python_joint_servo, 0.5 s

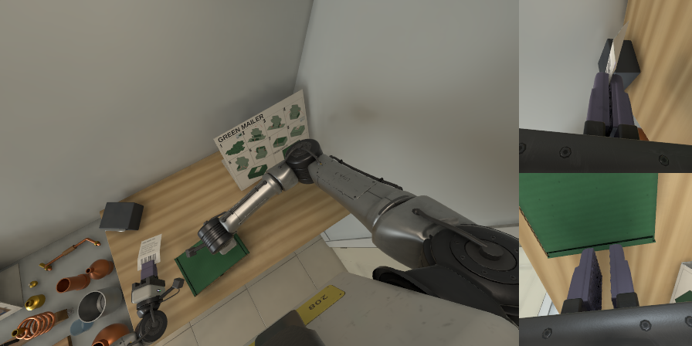R joints 52 9 -101 105 49 -85 5, 297 58 935, 1 0 -100, 99 11 1, 12. L joints 37 65 -112 113 -67 -67 41, 350 318 945, 95 -17 -26, -25 4 -97, 0. Torso joints 612. Base. Head -31 69. Camera 208 -29 1655, 31 -19 -93, -52 -85 0
right.servo_j([0.910, 0.161, -1.760, 1.825, 0.852, -1.487, 0.083])
right.gripper.move(0.012)
left.servo_j([0.652, 1.126, -1.951, 1.973, -1.163, -1.176, 0.722])
left.gripper.move(0.000)
torso.move(0.612)
base.move(0.000, 0.000, 0.000)
head.move(-0.548, 1.201)

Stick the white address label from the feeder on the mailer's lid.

right.servo_j([0.915, 0.145, -1.752, 1.771, 0.856, -1.468, 0.058])
left.servo_j([0.382, 0.849, -1.930, 2.110, -1.124, -1.707, 0.420])
